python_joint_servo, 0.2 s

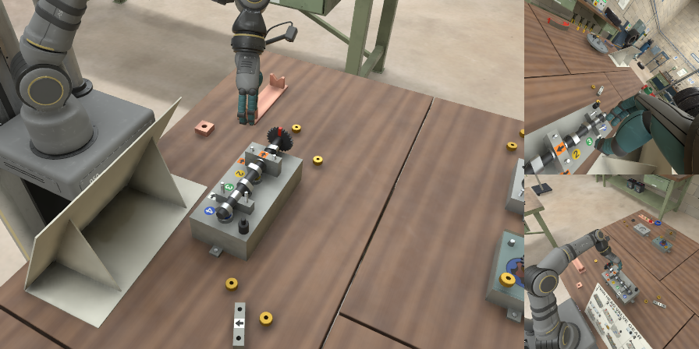R joints -56 26 -33 86 -24 78 106, 481 132 1089, 3 0 -100, 29 -96 1, 33, tips 13 17 105, 18 62 106, 4 63 106. Torso joints 593. Base. Camera 836 -501 1635, -33 63 -70, 88 47 0
arm.servo_j([-0.986, 0.447, -0.569, 1.502, -0.426, 1.362, 1.849])
arm.gripper.move(0.033)
arm.move_thumb(0.013, 0.017, 0.105)
arm.move_index(0.018, 0.062, 0.106)
arm.move_middle(0.004, 0.063, 0.106)
torso.move(0.593)
base.move(0.000, 0.000, 0.000)

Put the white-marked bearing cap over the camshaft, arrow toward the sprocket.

arm.servo_j([-0.934, 0.304, -0.581, 1.495, -0.501, 1.314, 1.578])
arm.move_middle(0.004, 0.063, 0.105)
